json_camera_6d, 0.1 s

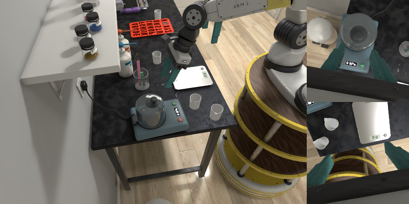R 242 -299 866, 5 65 76, -15 -75 65, 110. L 49 -89 785, -32 68 66, -21 -73 64, 52. Camera 824, -5 -65 -76
{"right": {"position": [0.242, -0.299, 0.866], "rotation": [-0.987, 0.151, -0.058, -0.152, -0.748, 0.646], "gripper": 0.110}, "left": {"position": [0.049, -0.089, 0.785], "rotation": [-0.924, -0.065, -0.378, -0.212, -0.735, 0.644], "gripper": 0.052}}

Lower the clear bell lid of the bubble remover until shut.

{"done": true}
